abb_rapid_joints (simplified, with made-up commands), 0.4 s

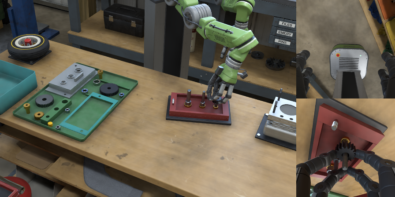R joints 5 50 13 39 109 132 136, 656 -337 80, -10 -36 -93, 97 -24 -1, 28, tips 18 -22 146, 18 22 146, -18 7 146, -18 -3 147. L joints -26 -37 81 67 124 142 -119, 386 47 31, 0 0 -100, 0 -100 0, 126, tips 18 74 147, 18 -74 147, -18 -74 147, -18 74 147. Torso joints 677. Base. Camera 1540 -1240 984, -67 45 -60, 54 84 2
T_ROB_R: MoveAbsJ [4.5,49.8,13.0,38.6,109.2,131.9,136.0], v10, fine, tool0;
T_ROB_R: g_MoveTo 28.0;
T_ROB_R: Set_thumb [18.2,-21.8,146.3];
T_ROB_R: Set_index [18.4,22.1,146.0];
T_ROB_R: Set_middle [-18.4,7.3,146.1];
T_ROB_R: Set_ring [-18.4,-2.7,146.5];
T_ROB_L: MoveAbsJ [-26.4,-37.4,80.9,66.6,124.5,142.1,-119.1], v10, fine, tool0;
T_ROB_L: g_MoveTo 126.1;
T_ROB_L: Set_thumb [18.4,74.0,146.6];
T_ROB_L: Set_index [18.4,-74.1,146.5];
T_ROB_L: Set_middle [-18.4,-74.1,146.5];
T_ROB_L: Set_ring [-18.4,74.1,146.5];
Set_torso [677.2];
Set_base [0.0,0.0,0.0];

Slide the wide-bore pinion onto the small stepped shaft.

T_ROB_R: MoveAbsJ [4.6,49.9,11.0,39.0,111.2,129.2,138.3], v40, fine, tool0;
T_ROB_R: g_MoveTo 13.5;
T_ROB_R: Set_thumb [18.2,-3.8,139.3];
T_ROB_R: Set_index [18.4,-3.3,135.3];
T_ROB_R: Set_middle [-18.4,-17.6,132.2];
T_ROB_R: Set_ring [-18.4,23.0,130.7];
Set_base [0.0,0.2,0.0];
